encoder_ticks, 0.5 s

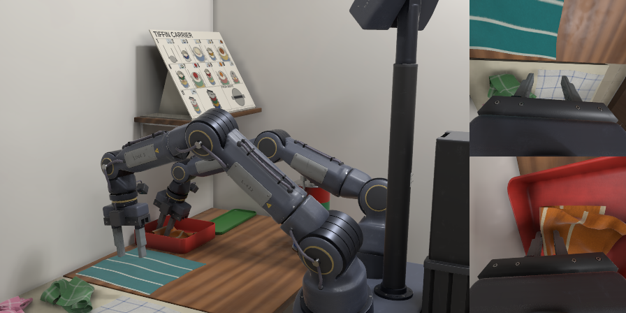R joints -7 70 -18 40 -5 49 93, 761 -192 30, 39 0 -92, -92 1 -39, 22. L joints -6 49 -4 62 -17 79 -82, 576 209 112, -14 1 -99, -99 1 14, 56. Torso joints 467. Base. Camera -327 1354 625, 46 -87 -18, -88 -47 1
1964,2850,1843,2497,1995,2600,3111,22,1982,2602,2000,2755,1855,2948,1119,56,467,0,0,2048

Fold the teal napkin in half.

1960,2838,1839,2506,1994,2553,3115,22,1982,2602,2000,2755,1855,2948,1119,56,467,0,0,2048
